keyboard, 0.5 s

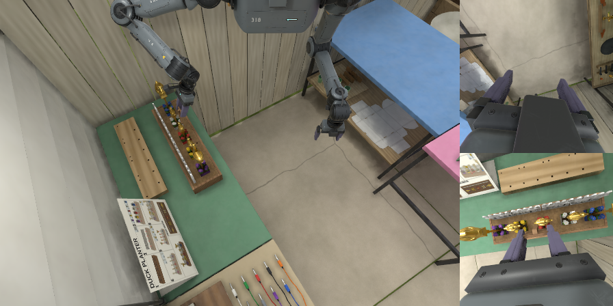R -296 998 759, -35 91 -23, -49 3 87, 43. L 418 1138 668, 0 100 0, -100 0 7, 94. Base. Camera 2117, -5 89 46, 100 6 0

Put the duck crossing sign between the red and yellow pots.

R> d36 f56 s20 i3 l3 x10
